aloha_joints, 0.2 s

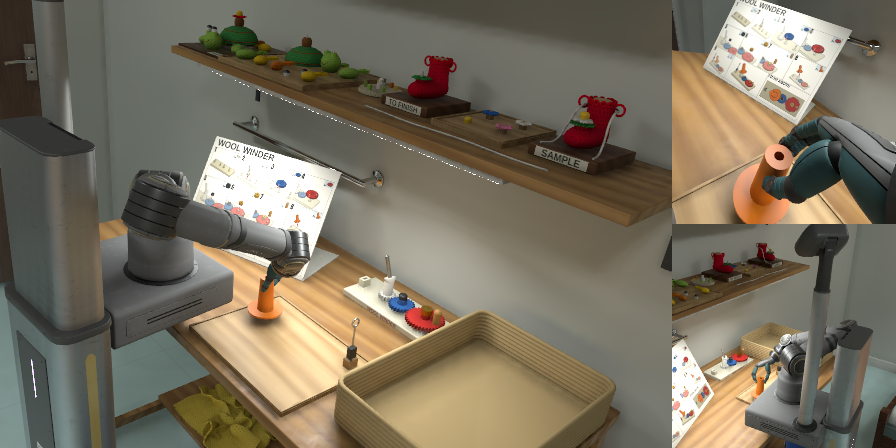R joints 132 69 72 136 -35 45 -46, 261 -112 101, -16 42 -89, 93 37 1, 25, tips 13 21 104, 20 58 105, 6 58 105. Torso joints 577. Base. Camera -587 -1003 811, 70 59 -41, 67 -73 10
[2.300, 1.205, 1.260, 2.368, -0.606, 0.786, -0.796, 0.31, 0.013, 0.021, 0.104, 0.020, 0.058, 0.105, 0.006, 0.058, 0.105, 0.577, 0.000, 0.000, 0.000]

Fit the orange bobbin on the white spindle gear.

[2.303, 1.195, 1.334, 2.384, -0.595, 0.630, -0.740, 0.12, 0.014, 0.030, 0.102, 0.019, 0.054, 0.104, 0.005, 0.053, 0.103, 0.577, 0.000, 0.000, 0.000]
